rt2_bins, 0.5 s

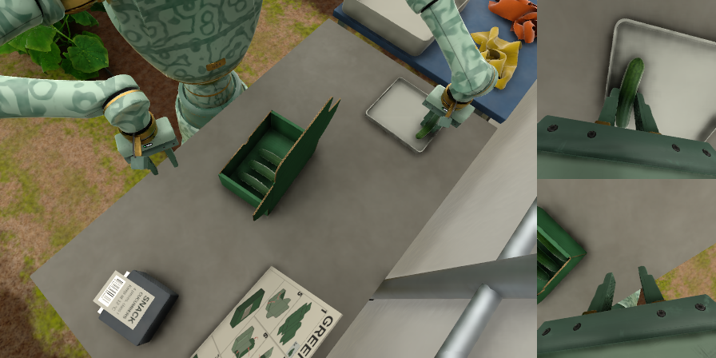R 394 -243 146, 18 -1 -98, -7 -100 0, 38. L 578 484 21, 0 0 -100, -95 -30 0, 24. Base. Camera 768 -173 813, -32 18 -93, 48 88 1

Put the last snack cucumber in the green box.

0 128 128 128 128 128 128 167 125 123 154 128 129 133 210 128 128 128
